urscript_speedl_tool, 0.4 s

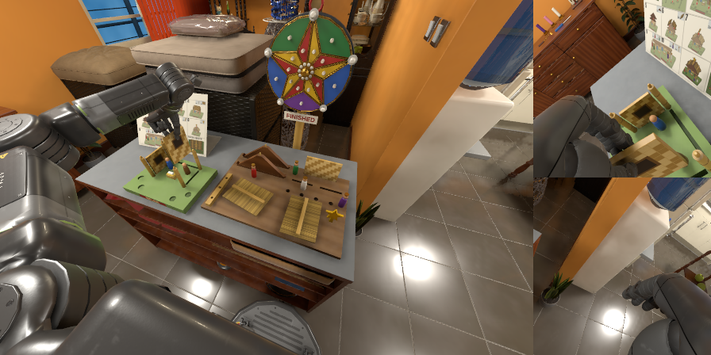R 504 147 145, 0 100 0, 50 0 87, 96, tips 15 -12 123, 21 106 124, 4 106 125, -13 107 122, -28 104 102. L -334 359 545, -3 100 0, 93 3 -38, 3, tips 14 -35 124, 24 -53 126, 6 -54 125, -10 -42 56, -22 -42 51. Base. Head 20 46. Camera 608, 0 73 68, 100 0 0

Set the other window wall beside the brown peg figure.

speedl(in_tool([0.000, 0.000, 0.000, 0.00, 0.00, 0.00]), a=5) # right
rq_move(0) # right
set_thumb([0.000, 0.000, 0.000]) # right
set_index([0.000, 0.000, 0.000]) # right
set_middle([0.000, 0.000, 0.000]) # right
set_ring([0.000, 0.000, 0.000]) # right
set_little([0.000, 0.000, 0.000]) # right
speedl(in_tool([0.004, -0.009, 0.028, 0.00, 0.07, -0.10]), a=5) # left
rq_move(255) # left
set_thumb([0.000, 0.000, 0.000]) # left
set_index([0.000, 0.000, 0.000]) # left
set_middle([0.000, 0.000, 0.000]) # left
set_ring([0.000, 0.000, 0.000]) # left
set_little([0.000, 0.000, 0.000]) # left
set_base([0.000, 0.000, 0.000])
set_head([0.00, 0.00])
